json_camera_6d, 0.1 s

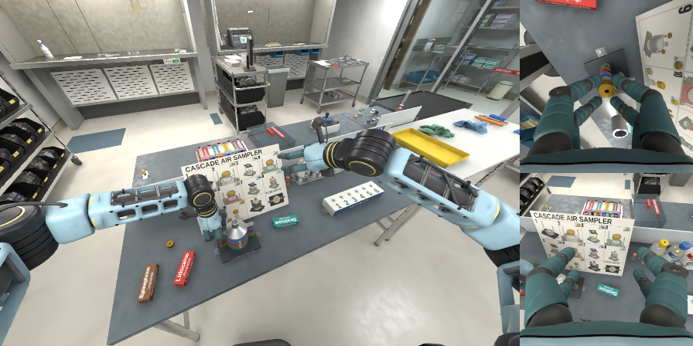R 110 -48 522, -42 -5 91, 86 -34 38, 83, tips 19 -50 131, 19 49 131, -19 49 131, -19 -49 131. L -145 204 607, 6 72 70, -4 -69 72, 12, tips 19 14 131, 19 -13 131, -19 -14 131, -19 13 131. Base. Camera 698, 0 -74 -68
{"right": {"position": [0.110, -0.048, 0.522], "rotation": [-0.292, -0.937, -0.189, 0.860, -0.344, 0.376], "gripper": 0.083, "thumb": [0.019, -0.050, 0.131], "index": [0.019, 0.049, 0.131], "middle": [-0.019, 0.049, 0.131], "ring": [-0.019, -0.049, 0.131]}, "left": {"position": [-0.145, 0.204, 0.607], "rotation": [-0.997, 0.074, 0.014, -0.041, -0.694, 0.719], "gripper": 0.012, "thumb": [0.019, 0.014, 0.131], "index": [0.019, -0.013, 0.131], "middle": [-0.019, -0.014, 0.131], "ring": [-0.019, 0.013, 0.131]}, "base": [0.000, 0.000, 0.000]}

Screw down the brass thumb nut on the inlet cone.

{"right": {"position": [0.110, -0.048, 0.523], "rotation": [-0.293, -0.937, -0.189, 0.860, -0.345, 0.376], "gripper": 0.082, "thumb": [0.019, -0.049, 0.131], "index": [0.019, 0.049, 0.131], "middle": [-0.019, 0.049, 0.131], "ring": [-0.019, -0.049, 0.131]}, "left": {"position": [-0.144, 0.202, 0.605], "rotation": [-0.754, 0.488, -0.440, -0.654, -0.496, 0.571], "gripper": 0.016, "thumb": [0.019, 0.015, 0.131], "index": [0.019, -0.015, 0.131], "middle": [-0.019, -0.015, 0.131], "ring": [-0.019, 0.015, 0.131]}, "base": [0.000, 0.000, 0.000]}
